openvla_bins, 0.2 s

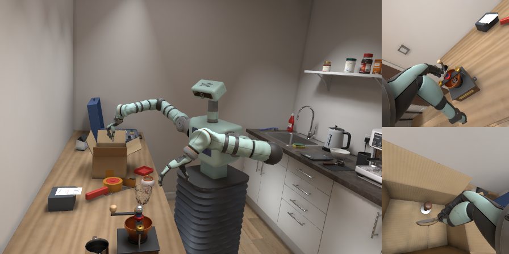R -526 73 1816, 6 100 2, -93 5 36, 0, tips 9 35 104, 16 36 103, 4 42 105. L -65 213 1063, -9 97 22, 91 -1 42, 81, tips 13 16 100, 17 -95 101, 4 -96 102. Base. Camera 733, 9 -97 -21

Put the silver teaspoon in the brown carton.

126 131 133 128 132 131 0 128 124 129 129 131 129 128 129 128 128 128 128 128 128 128 255 128 128 128 128 128 128 128 128 128 128 128 128
